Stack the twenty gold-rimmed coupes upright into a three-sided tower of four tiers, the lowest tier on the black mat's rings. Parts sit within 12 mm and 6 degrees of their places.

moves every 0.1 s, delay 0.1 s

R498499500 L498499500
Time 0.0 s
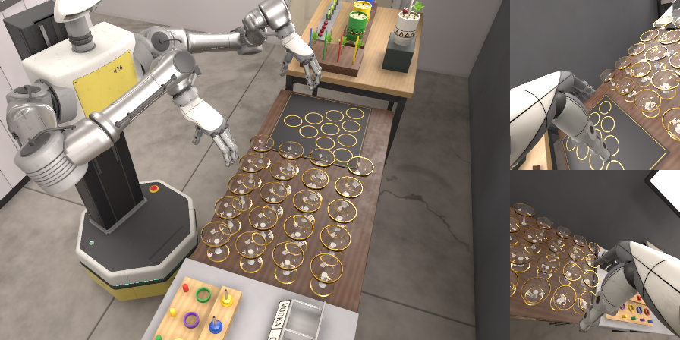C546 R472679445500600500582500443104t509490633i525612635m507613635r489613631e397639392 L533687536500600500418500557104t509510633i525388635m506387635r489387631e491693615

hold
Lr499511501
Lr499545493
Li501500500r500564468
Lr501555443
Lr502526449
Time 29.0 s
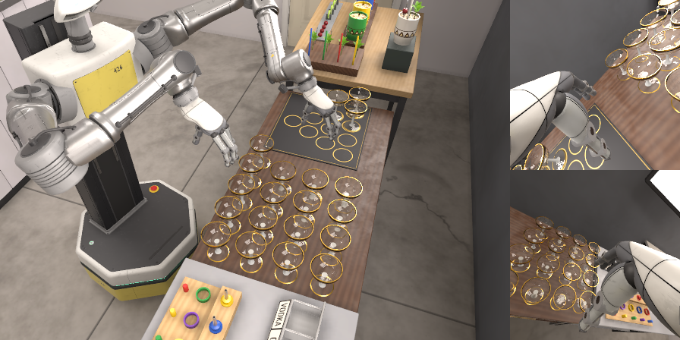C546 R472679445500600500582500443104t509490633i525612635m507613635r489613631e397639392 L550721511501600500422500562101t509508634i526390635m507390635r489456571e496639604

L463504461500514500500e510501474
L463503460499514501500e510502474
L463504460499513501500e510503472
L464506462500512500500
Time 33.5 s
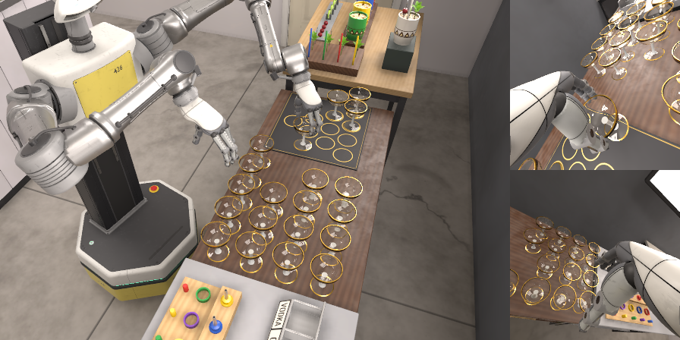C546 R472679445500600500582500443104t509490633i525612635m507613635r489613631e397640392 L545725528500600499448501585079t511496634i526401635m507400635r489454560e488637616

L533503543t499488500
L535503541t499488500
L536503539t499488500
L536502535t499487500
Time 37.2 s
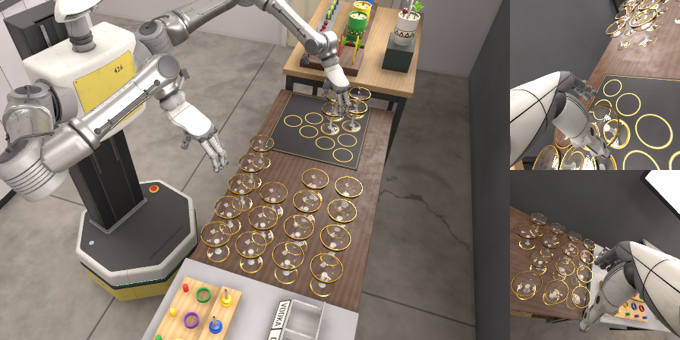C546 R464677437500600500582500443104t509490633i525612635m507613635r489613631e388639387 L571727555500600500445500584100t509507634i525391636m507391636r489457570e489642617

R467491468 L470485460500488500500r500500501e496486498
R466490467500500500500 L466492457500486500500e499494498
R465490466 L465496458500484500500
R463489464 L464499459499483500500
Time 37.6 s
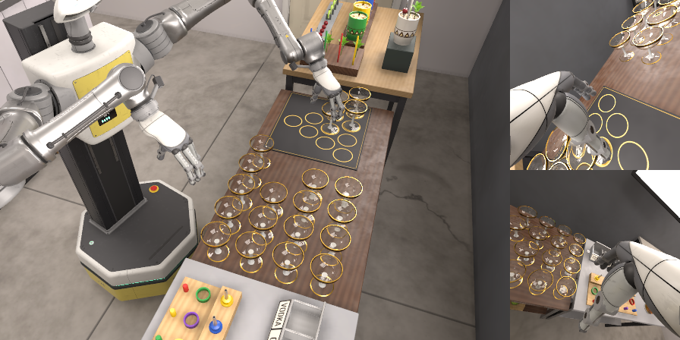C546 R451674424501600500582500443104t509490633i525612635m507613635r489613631e369639380 L559721539500600501431499572101t509508634i525390636m507390636r489457571e486636617

R462489462 L463500459499483500500
R461489462 L462500460499483500500
R461489462 L462501462499482500500
R461489463 L461502464499482500500e517501469
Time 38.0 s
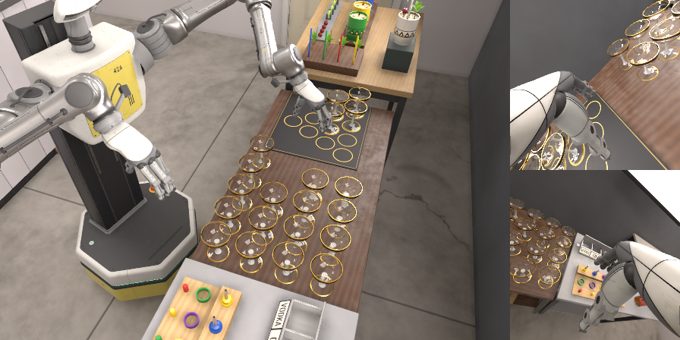C546 R435669408501600500582500443104t509490633i525612635m507613635r489613631e345640377 L544722522500600501415499553101t509508634i525390636m507390636r489457571e490637613

R462489463 L459501465500482500500e518498463
R463490464 L458501466500482500500e518497458
R465490466 L458502468500482500500e517497453
R467490468 L457502469500483500500e516498449
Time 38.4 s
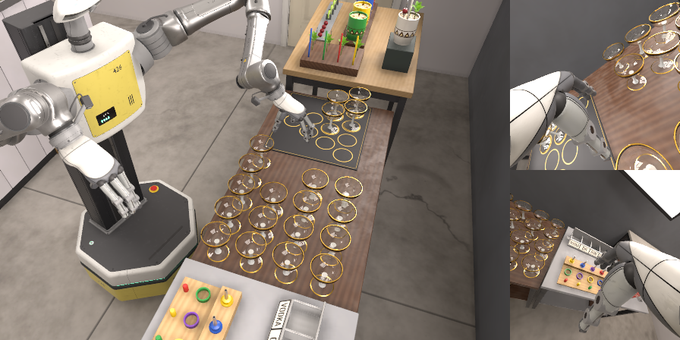C546 R420665392501600500582500443104t509490633i525612635m507613635r489613631e321639380 L527723507500600500404500529101t509508634i525390636m507390636r489457571e497637600

R469491470 L456502470500484500500e513497444
R472492473 L455504472500485501500e510497441
R474493476 L455505474500486501500
R478493480 L457506476500488501500
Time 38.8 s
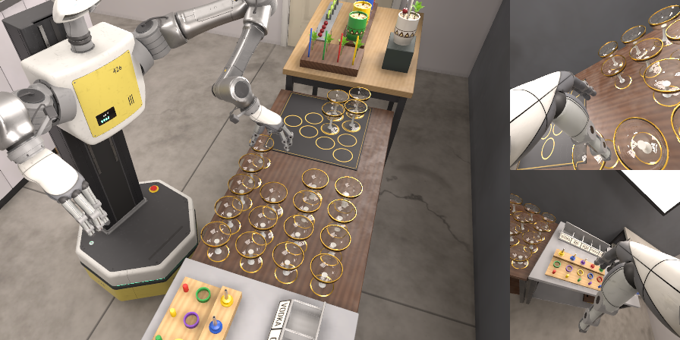C546 R408662379501600500582500443104t509490633i525612635m507613635r489613631e305637387 L508724494500600500400500506101t509508634i525390636m507390636r489457571e502636578

R483495485 L464508482501490501500
R492496494 L477509489501494500500
R498498500 L489507495500497500500
hold
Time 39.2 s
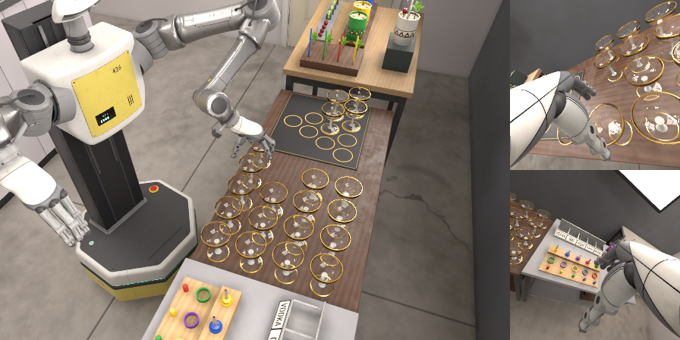C546 R402660373501600500582500443104t509490633i525612635m507613635r489613631e298635392 L495727487501600500400501494101t509508634i525391636m507390636r489457571e504638558

hold
hold
L499499501
hold
